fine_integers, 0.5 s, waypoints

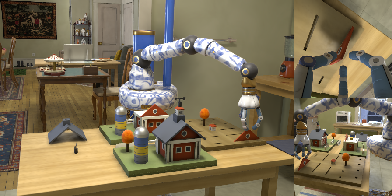R 474 509 66, 5 6 -100, 93 36 7, 30, tips 0 -23 147, 20 11 147, -20 12 147. Base. Camera 1902 88 488, -98 -3 -21, -3 100 2
47402,50917,6596,17689,25845,1290,2991,0,-2287,14664,1979,1132,14655,-1989,1194,14658,0,0,0

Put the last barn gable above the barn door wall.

47408,50908,4626,17691,25843,1306,3019,0,-2282,14666,1991,1129,14650,-2016,1213,14668,3,-4,-1
